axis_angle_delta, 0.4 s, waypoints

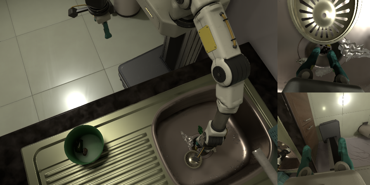R 335 60 1065, 0 0 -100, 0 -100 0, 72. L 142 572 660, 0 0 -100, 16 -99 0, 20. Camera 494 602 1780, -19 -33 -92, -87 49 1

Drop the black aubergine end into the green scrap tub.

right position: 0.0 0.0 0.0; rotation: 0.85 -0.53 -0.01 0.1
left position: 0.1 -0.1 -1.3; rotation: -0.17 0.12 -0.98 1.1
